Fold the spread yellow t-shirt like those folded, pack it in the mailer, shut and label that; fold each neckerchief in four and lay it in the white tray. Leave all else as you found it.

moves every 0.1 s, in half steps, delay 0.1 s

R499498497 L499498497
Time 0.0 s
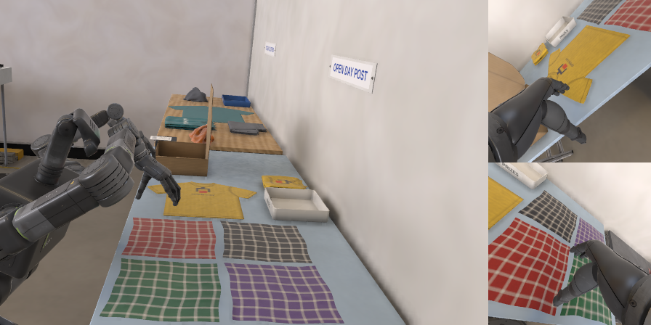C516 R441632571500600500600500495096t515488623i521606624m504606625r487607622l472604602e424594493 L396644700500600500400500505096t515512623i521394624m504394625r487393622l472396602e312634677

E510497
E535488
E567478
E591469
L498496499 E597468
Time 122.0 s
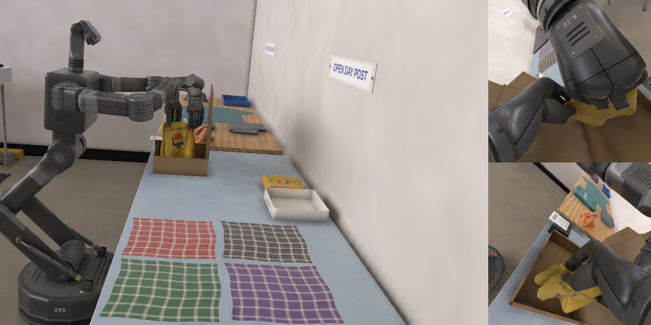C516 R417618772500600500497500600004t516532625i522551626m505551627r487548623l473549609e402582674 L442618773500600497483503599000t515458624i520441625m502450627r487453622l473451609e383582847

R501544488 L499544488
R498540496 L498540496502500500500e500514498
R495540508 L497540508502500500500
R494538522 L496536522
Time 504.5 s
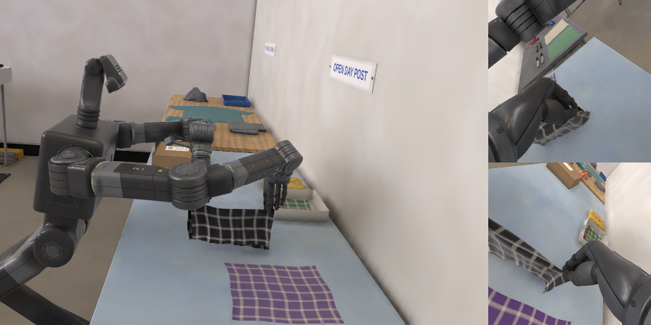C516 R527633575500600500490500600000t514540625i521550626m504550626r487547622l472549609e470598509 L469633569500600500490500600000t515462625i523450626m504451625r488453621l472451609e454597668

hold
hold
hold
hold
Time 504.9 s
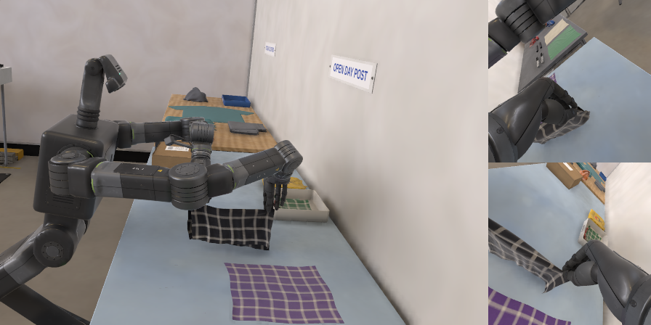C516 R527633575500600500490500600000t514540625i521550626m504549626r487547622l472549609e470598509 L469633569500600500490500600000t515462625i523450626m504451625r488453621l472451609e454597668

hold
hold
hold
hold
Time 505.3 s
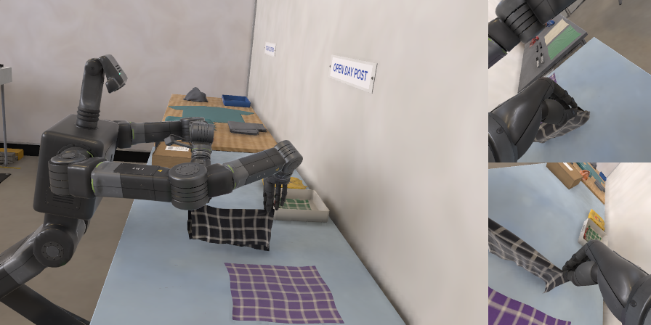C516 R527633575500600500490500600000t514540625i521550626m504549626r487547622l472549609e470598509 L469633569500600500490500600000t515462625i523450626m504451625r488453621l472451609e454597668

hold
R497508508498500500500 L497506508496500500500
R497518516496500500500 L495516516494500499500
R496530528494500499500 L496530528492500499500
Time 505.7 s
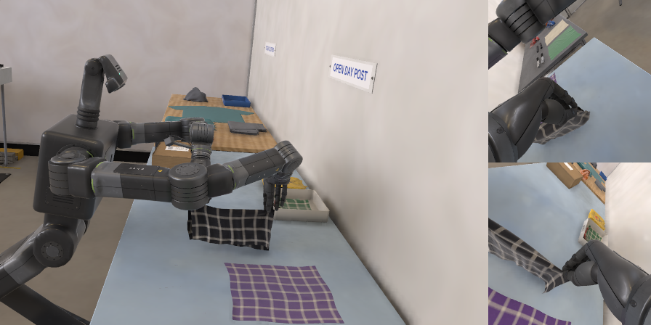C516 R527634575500600499490501600000t514540625i521550626m504549626r487547622l472549609e470598510 L469634570500600499490501600000t515462625i523450626m504451625r488453621l472451609e454598669

R495534534492500499500 L495536536490500499500
R495538538492500499500 L495538540488500499500
R495536540490500499500 L494536542486500499500
R495536540490500497500 L494536542486500499500
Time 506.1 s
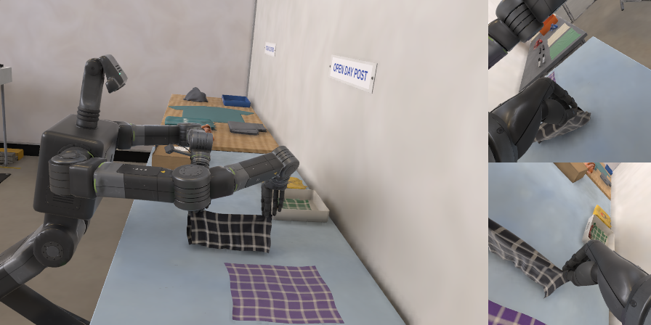C516 R526641582500600494490506599000t514540625i521550626m504550626r487547622l472549609e471600514 L468641576501600492490508599000t515462625i523450626m504451625r488453621l472451609e450605678

R494534542490500497500 L494536542486500499500
R494536542492500499500 L494536542488500499500
R494534542492500499500e504504547 L495534540488500499500e458532547
R495536540490500499500 L495536540488500499500e456530546
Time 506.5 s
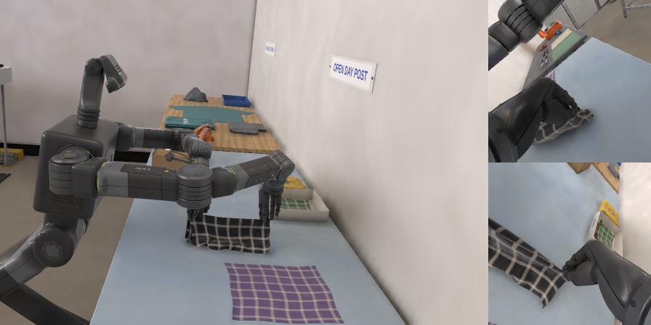C516 R526649590501599488490512599000t514540625i521550626m504550626r487547622l472549609e472603522 L467649584502598482490518598000t515462625i523450626m504451625r488453621l472451609e442614688

R495532538490500497500 L495536540486500499500e454532544
R495536540492500497500 L494538542486500499500
R495534538492500497500 L497536540488500499500
R493534540492500499500 L495534538490500499500
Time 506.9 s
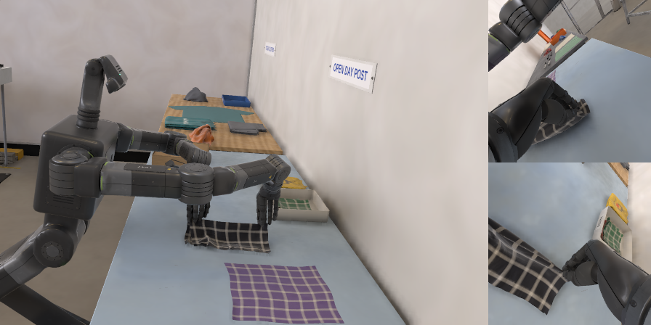C516 R525657598502598481490519598000t514540625i521550626m504550626r487547622l472549609e472604531 L466656592503596473490527596000t515462625i523450626m504451625r488453621l472451609e433620697

R495534540494500499500 L495534540492500499500
R495534540496500500500 L495534540494500499500
R495532538496500500500 L497534538494500499500
R495524530 L495526530
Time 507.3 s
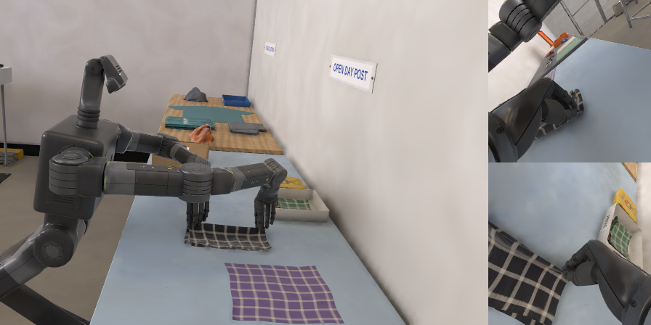C516 R524664606502597477491523597000t514540625i521550626m504550626r487547622l472549609e470607542 L466664601504595468491532594000t515462625i523450626m504451625r488453621l472451609e424625703

R496518520498500498500 L496518522498500500500
R497506510 L497508510
hold
hold
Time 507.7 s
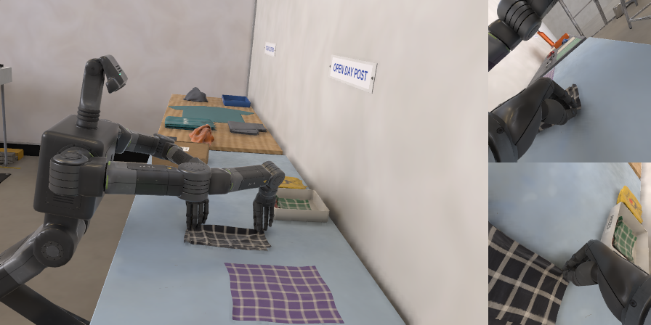C516 R524667610503597476491525597000t514540625i521550626m504550626r487547622l472549609e469609549 L465667605504594466491534594000t515462625i523450626m504451625r488453621l472451609e419627706

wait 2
Rl500501500 Lr500499500
Rt502511496i499495498m500501499r500504500l499505501 Lt501489496i498505498m500499499r499495501l499495500
Rt501497499i500507501m500510500r499515501l499510501 Lt500501498i499493500m500490500r499486501l499489501
Rt501488500i500515500m500515500r499516500l500515500 L498498498498500500500t500510500i499485501m500484501r500484500l500483500
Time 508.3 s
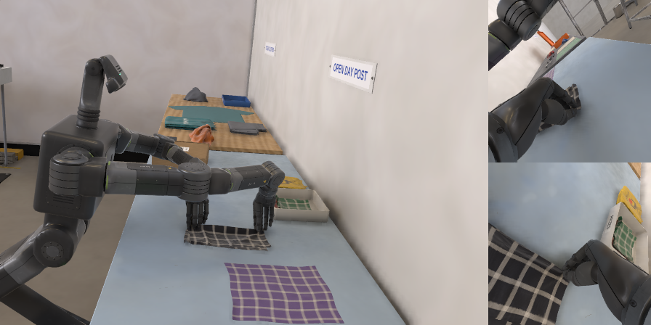C516 R524667610503597476491524597000t514541625i521551626m504551625r487550622l471552610e469609550 L465667604504594466491534594000t515461624i522449626m504449625r487450622l472448609e419628706

Rt501486500i500512499m500514500r501510499l501514499 Lt500512501i499483501m500485501r501489500
Ri500510499m500508500r501507499 L500498500500500500500i499490499r500492500l501494499
Rt500496500l501505500 Lt500504500i500497499m500497500l501496500
hold
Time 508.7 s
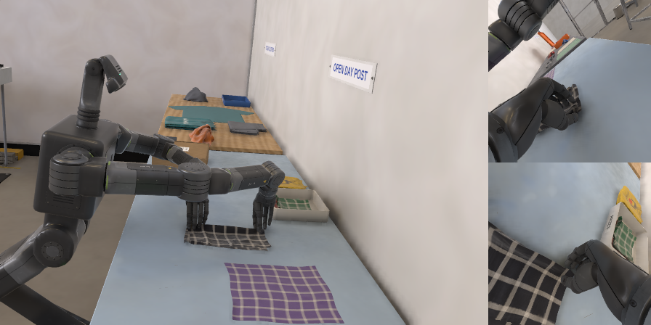C516 R524667610503597476491524597023t515527624i521565625m504566625r487565621l472567609e469609550 L465667605504594466491534593024t515472625i521433625m504433625r487435622l472434609e418628706

Li500501500r500499500
hold
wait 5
R496500502506500501500 L498498500508500501500
R496502506514500501500 L497500506516500501500
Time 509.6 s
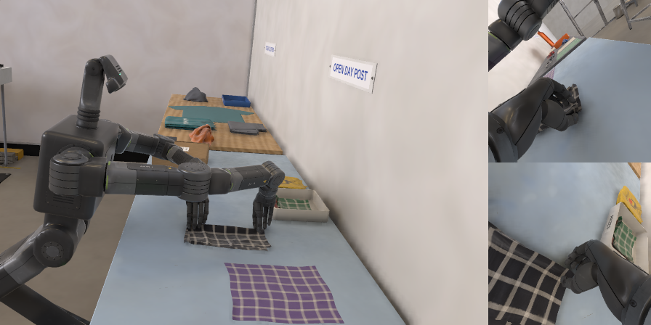C516 R524667610503597476491524597024t515527624i521567625m504567625r487567621l473569610e469609550 L465667605504594466491534594024t515473624i521434625m504433625r487433622l473432610e418628706

R495502512524500502500 L497500512524500502500
R494500518530500503500 L496502518530500503500e520466496
R494498524530500503500 L496500524532500503500
R492498527526500502500 L495498530530500503500
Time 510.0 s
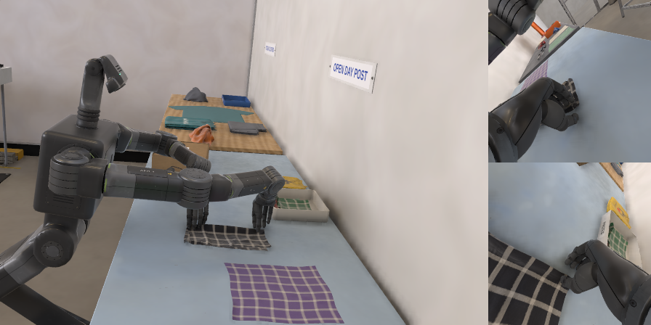C516 R523668614501600492490508599024t515527624i521567625m504567625r487567621l473569610e469612545 L465668608502598483490517598024t515473624i521434625m504433625r487433622l473432610e422623705

R491498531522500502500 L495496538524500502500
R491496533518500502500 L495494540518500502500
R490490525512504501500 L497492536512496501500
R489486511508508501500e504496478 L500490526506490501500
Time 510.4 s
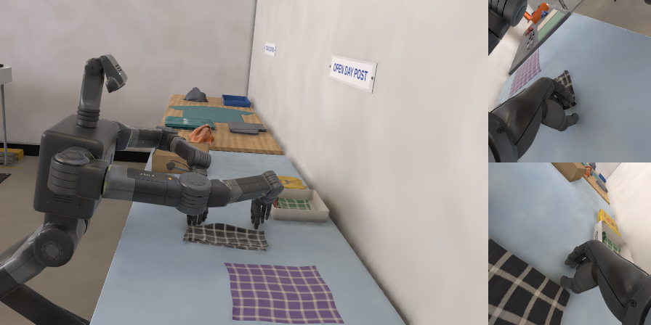C516 R522668621499600506491494599024t515527624i521567625m504567625r487567621l473569610e469616544 L464668616500600498490502599024t515473624i521434625m504433626r487433622l473432610e422618706

R488478497504512500500 L506480519504484500500
R487470493502514500500 L511470515502482500500
R487460489500516500500 L517458511500482500500
R487456487500516500500 L521454510500482500500
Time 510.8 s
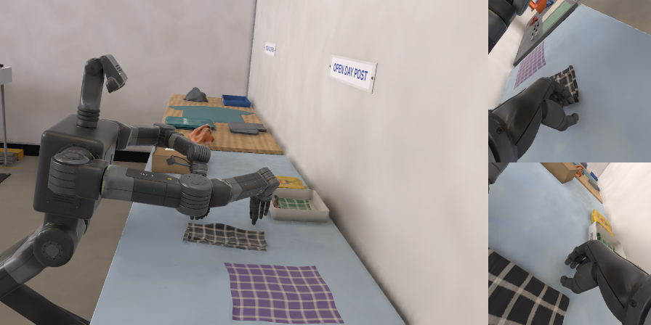C516 R520663622500600509499491600024t515527624i521567625m504567625r487567621l473569610e470615538 L466664621500600500479500598024t515473624i521434625m504433626r487433622l473432610e419616708

R487460487500514500500 L522458506500484500500
R489470489500508500500 L516468501500488498500
R493482491500504500500 L506482499
hold
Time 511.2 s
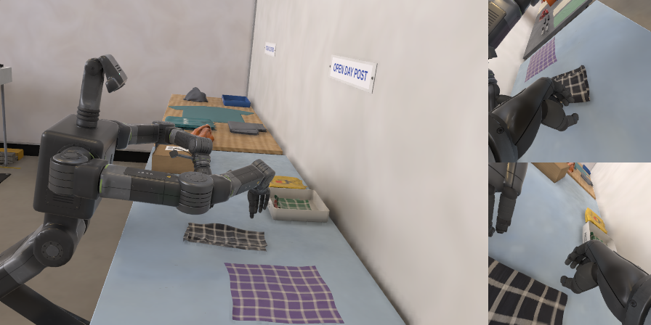C516 R518657620501600508507492599024t515527624i521567625m504567625r487567621l473569610e471610530 L470656622500600500470501595024t515473624i521434625m504433626r487433622l473432610e419613709

hold
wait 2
R494494481502506500500t500497500i500502500m500502500r500503500l500503500 L504494498500494502500t500503500i500497500m500498500r500497500l500497500
R491490461502514502500t500493500i500507500m500507500r500507500l500507500 L512492497498486502500t500507500i500493500m500494500r500493500l500493500
R489488437502522504500i500506500 L521488494496478504500
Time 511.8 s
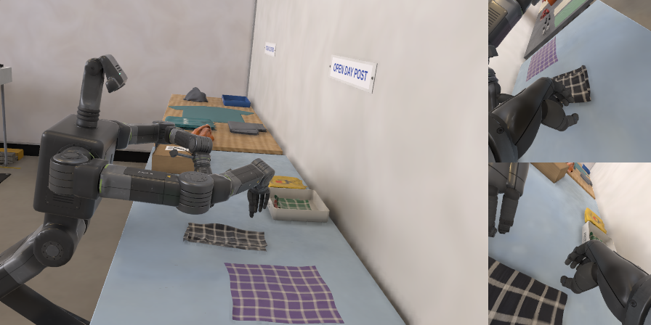C516 R517656619501600508508491599025t515527624i521567625m504567625r487567621l473569610e472610528 L470656622500600500469500595026t515473624i521433625m504433626r487432622l473431610e419613709

R486488427499526506500e491478417 L523488492496474504500i500496500
R483488422499530506500e487472413 L527486494496470504500e506490497
R482486428501530506500e483472420 L527488494496470504500
R479490436501530506500 L527490492496470504500
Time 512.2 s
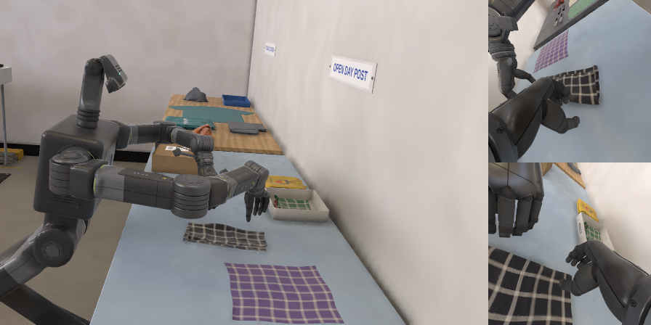C516 R515654605499600509526492596038t515520624i521573625m504574625r487574621l472576610e470606511 L475654621498600496453502588037t515479624i521427625m504427626r487426622l473425610e421612708

R479494444501530506500 L525494490496470504500
R478496454501530506500 L525496490496470502500
R477496462501528506500 L527498492496472502500
R474498470501528506500 L527498492496476502500
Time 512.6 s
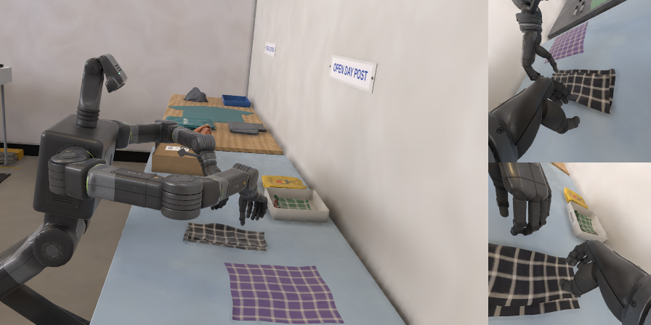C516 R512653594497599510546492589038t515520624i521573625m504574625r487574621l472576610e466602498 L480653620496600493435503576038t515480624i521427625m504427626r487426622l473425610e423611707

R472500474504530504500 L529500490494480503500
R470504475504530504500 L529504488494482501500
R468506475504530504500 L531506487496484502500
R466508477504532504500e486490475 L531508487496484502500
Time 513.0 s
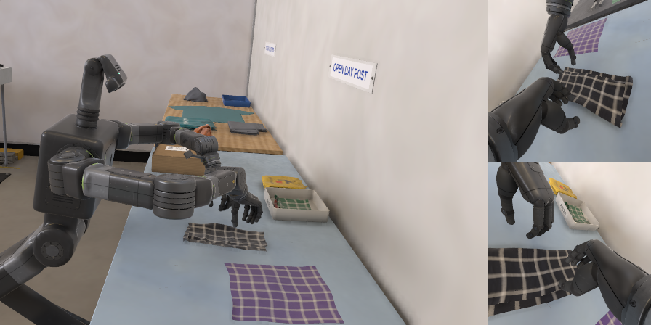C516 R507653588496599513563492577038t515520624i521573625m504574625r487574621l472576610e463599491 L486653618496599488425505565038t515480624i521427625m504427626r487426622l473425610e426612705

R466510479504532504500 L531508487496482502500
R467512483504530504500 L527512486496482502500
R471512485504530504500 L525512484496482502500
R475514488504530504500 L519516484494482501500
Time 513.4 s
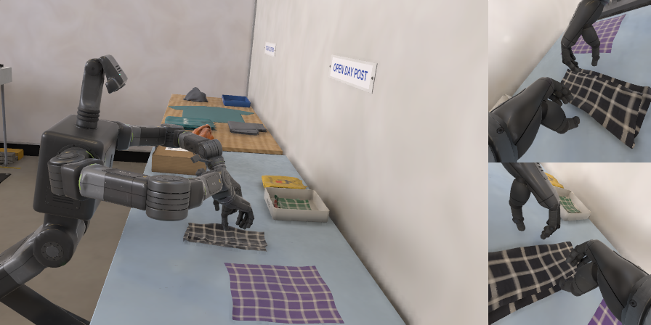C516 R500656584497599516578492562038t515520624i521573625m504574625r487574621l472576610e461598486 L493656616496599485417505556038t515480624i521427625m504427626r487426622l473425610e430614701

R481516492504530504500 L516516481494482499500e513508485
R488520499504530504500 L510520481496480500500
R494524505502530502500 L504522478498478500500
R495534512500528502500 L498534480498476502500
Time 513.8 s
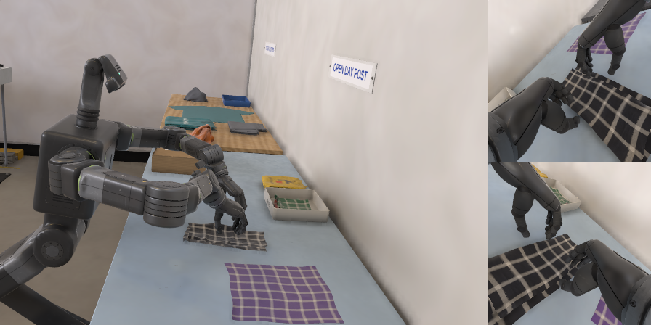C516 R497659583498598520589493544038t515520624i521573625m504574625r487574621l472576610e460602485 L497659612498598481411507545038t515480624i521427625m504427626r487426622l473425610e433616698

R497540516500526500500 L498540482500476500500
R499542512500516500500 L497542490500484500500
R499534506e507518515 L496534496
R498520500 L498520500
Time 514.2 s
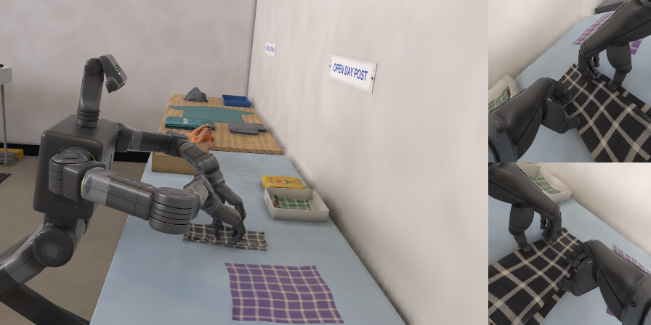C516 R497667585500598520596494529038t515520624i521573625m504574625r487574621l472576610e463608490 L497667609500598480405506531038t515480624i521427625m504427626r487426622l473425610e435621695

hold
hold
hold
Rt500503500i500498500m500497500r500498500l500498500 Lt500497500i500503500m500503500r500503500l500501500
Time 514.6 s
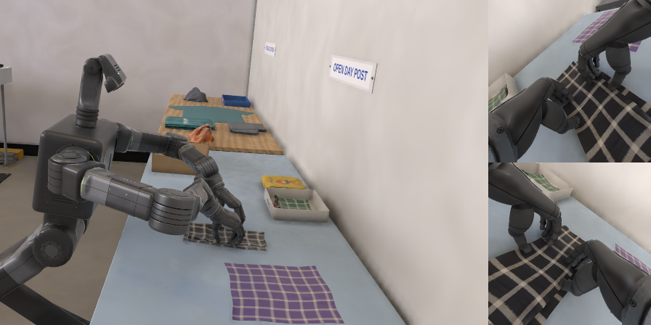C516 R496669585501598520596494528037t515521624i521573625m504574625r487574621l472576610e463608491 L497669609500598480405506530037t515479624i521427625m504427626r487426622l473425610e434622695

R498506500t500505500i500496500m500495500r500495500l500496500 Lt500495500i500505500m500506500r500506500l500503500
Ri500496500m500495500 Ll500504500
Rt499504500i500496500m500495500r500495500l500496500 Lt500496500i500505500m500506500r500506500l500504500
Rt499503500i500496500m500495500r500495500l500495500 Lt499497500i500505500m500506500r500506500l500504500
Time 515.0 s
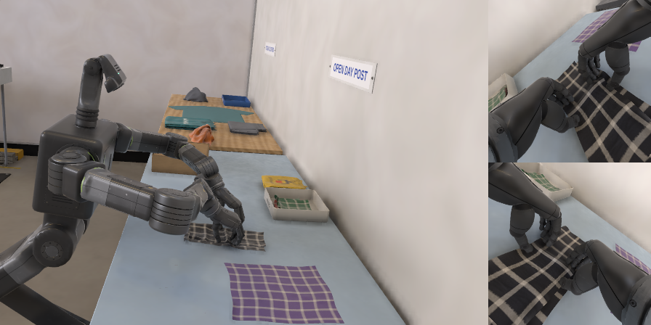C516 R497669586500598520596494528030t516525624i521570625m504569625r487569621l472572610e463608491 L497669609500598480405506530029t516476624i521431625m504432626r487431622l473427610e435622695

Rt499503500i500496500m500495500r500495500l500495500 Lt499497500i500505500m500506500r500506500l500505500
Rt499503500i500496500m500495500r500495500l500495500 Lt499497500i500505500m500506500r500506500l500505500
Rt499503500i500496500m500496500r500495500l500494500 Lt499497500i500505500m500505500r500506500l500506500
Rt499503500i500496500m500496500r500495500l500494500 Lt500497500i500505500m500505500r500506500l500506500
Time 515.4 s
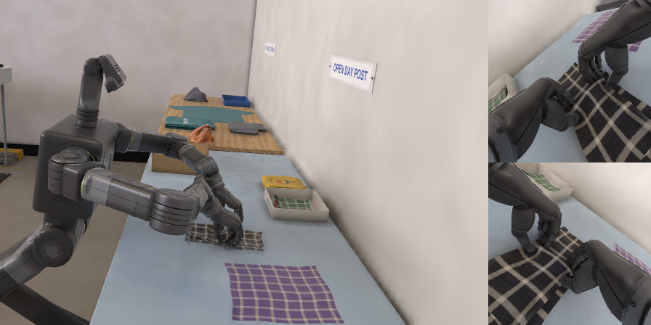C516 R497669586501598520596494528021t516528624i521565625m504563625r487563621l472566610e463608491 L497669608500598480405506530020t515472624i521437625m504439625r487439622l472433610e435623695

Rt499504500i500495500m500496500r500495500l500494500 Lt500496500i500505500m500505500r500506500l500506500
Rt499504500i500495500m500496500r500495500l500494500 Lt500496500i500505500m500505500r500506500l500506500
Rt499504500i500495500m500496500r500495500l500494500 Lt500496500i500506500m500505500r500506500l500506500
Rt500504500i500495500m500496501r500495500l501494500 Lt499496500i500506500m500505500r500506500l500506499
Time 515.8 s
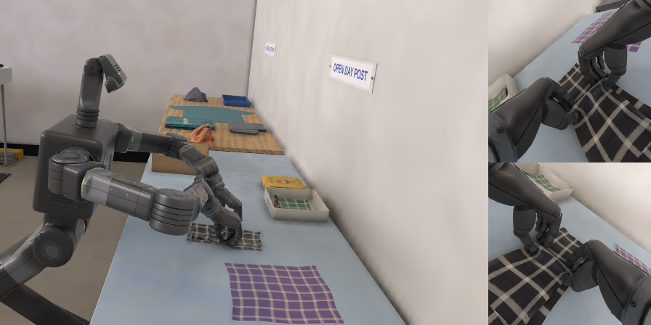C516 R497669586501598520596493528012t515532624i521559625m504559625r487557622l472558610e463609491 L497669608501598480405507530010t516469624i521443626m504444625r487446622l472441610e435623695

Rt500504500i500495500m500496501r500495500l501494500 Lt499495500i500507499m500506500r500505499l500506499
Rt500505500i500494500m500496501r500495500l500494499 Lt499494500i500507498l500506500
Rt500505500i500494499m500501500r500495500 Lt500494500m500506500
Rt500505500i500493498 Lt500496499i500502499m500502499
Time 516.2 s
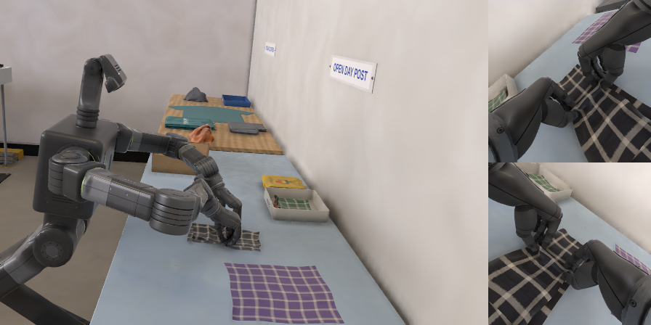C516 R497669586501598520596493529003t515536625i521554626m504554625r487551622l472551610e463608491 L497668608501598479405507530003t515467625i521449626m504448626r487453621l472449609e435623695

Rt499506499 Lt500490497i499505499m500504498
Rt499507500 Lt501485495i499507497m500506497
Rt500505498i499497499l501501500
Rt500509497i499494498m500498500 Lm501506498
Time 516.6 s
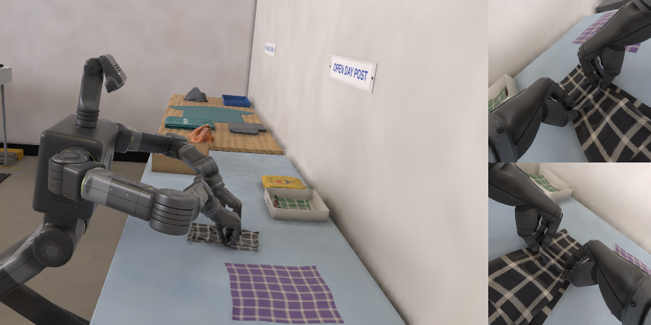C516 R497669586501598520596493529000t515538625i522552626m504555625r487547622l472549609e463609491 L497668608501598479405507531001t516465625i521450625m503448626r487453621l472451609e435623695

Rt501513495i498491497m500497499
Rl500499500
hold
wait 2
R498494496t502517494i499489496m500497499 L496496504t500483494i499510496m500505497
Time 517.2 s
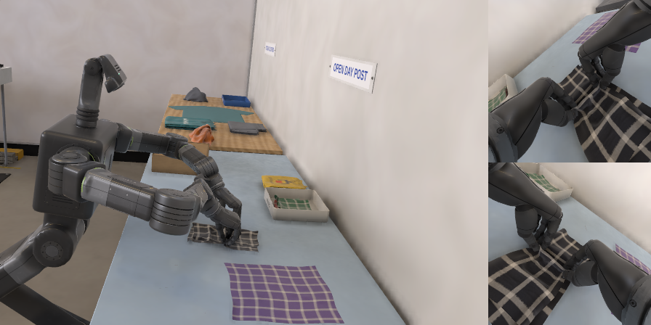C516 R497669586501598520596493529000t515539625i521552626m504554624r487547621l473548609e463609491 L497669608501598479405507530000t517464625i521449625m504450626r487453621l472451609e435623695

R498482496t502519492i499488495 L496484504t500481493i499512496m500506497
R498464498t502519492m500497499 L498466504
R496452498i499487495 L498452502
R498446498500498500500 L498444500500496500500t500481493e508468501
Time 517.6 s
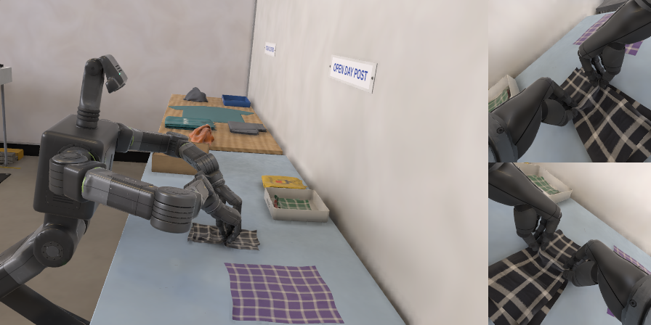C516 R497665586500598520596494529000t515541624i521553626m504554625r487547622l473548609e463607491 L497665608500598479405506530000t517463624i523450626m504451625r487453621l472451609e435621695

R500446496500494500500t502518493 L498444500500494500500
R503446494500492500500e493462489 L498446498502492500500
R504446494500492500500 L496448496502492500500t500483494i496510496
R507446493500492500500 L497448494500492500500t500481493i496511495
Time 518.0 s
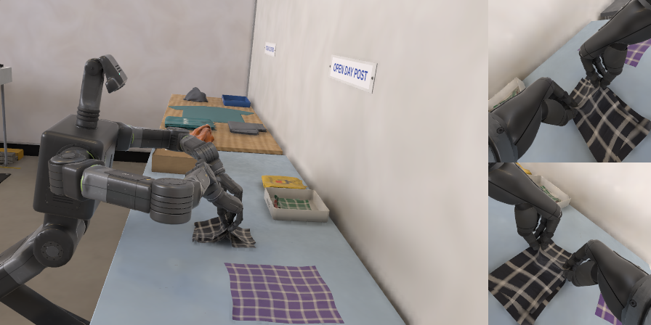C516 R497654585500598520595494532000t515541624i522553627m504554625r487547622l473548609e463601489 L497654608501598480404506526000t517462624i523450626m504451625r487453621l472451609e436615695

R507448493500492500500 L499448494500492500500i497512495
R509446491500492500500 L499446494500492500500m501505498
R509446491500492500500 L498446496500494498500
R507446493500496498500 L498448496500496498500
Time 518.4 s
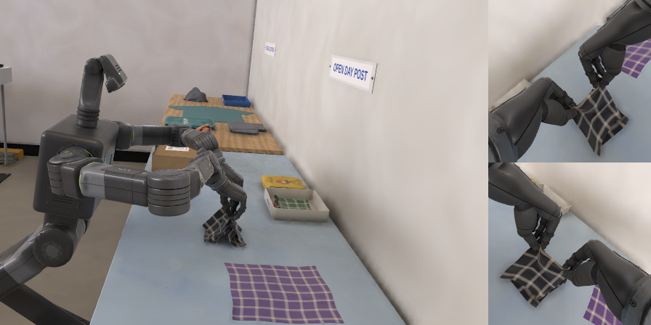C516 R499644584499598520593494537000t515541624i522553627m504554625r487547622l473548609e461595487 L497644607502598480402506521000t516462624i520448626m504452625r487453621l472451609e438611693

R505448492500498496500 L500448496502498496500
R505446492501500494500e492472497 L503448494
R507446491e491472493 L503446494500500496500
R507446491498500496500e492472497 L504448494500500496500
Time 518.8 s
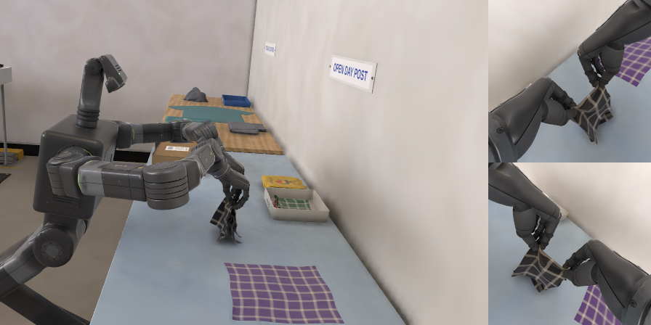C516 R500634583501598520592491538000t515541624i522553627m504554625r487547622l473548609e459591486 L497634606504598480402508520000t516462624i520448626m504452625r487453621l472451609e440606692

R507448491500500496500 L504448494501500494500
R505448492501500494500 L506448495e507470491
R505448490 L508448495500500496500
R503456492498500496500 L506458497500500496500
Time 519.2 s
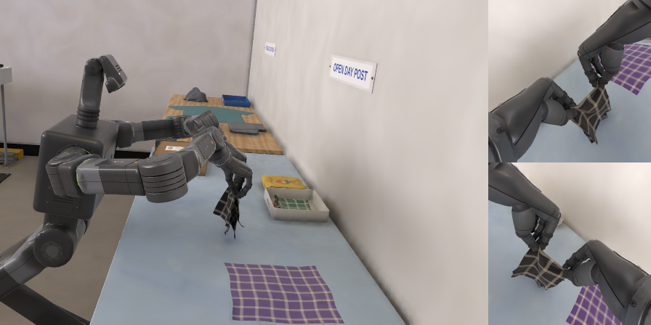C516 R501624582504598521592488538000t515541624i522553627m504554625r487547622l473548609e458586485 L499624604507598480403511519000t516462624i520448626m504452625r487453621l472451609e442601690

R503468494 L504468498
R502484496500500498500 L502484500
hold
R500498498
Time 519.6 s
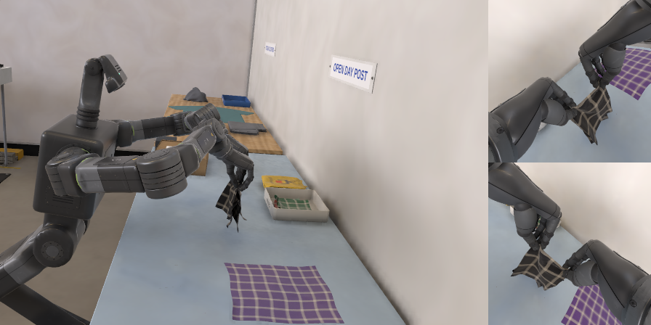C516 R502619581505598521591487538000t515541624i522554627m504554625r487547622l473548609e457583485 L500619604509598480403513519000t516462624i520448626m504452625r487453621l472451609e443597689

hold
hold
L498498502
hold
